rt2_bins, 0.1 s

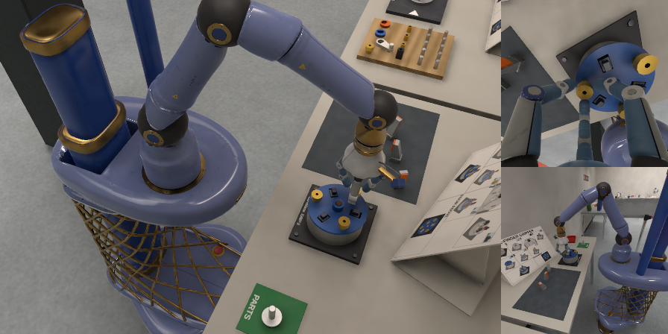R 497 89 947, 0 -1 -100, -83 -56 0, 32, tips 0 -24 146, 21 12 146, -21 12 146. Base. Camera 550 -569 1817, -27 56 -78, 91 42 -2

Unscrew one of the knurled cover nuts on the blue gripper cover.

0 128 128 128 128 128 130 212 128 128 128 128 128 128 128 128 128 128 128 128
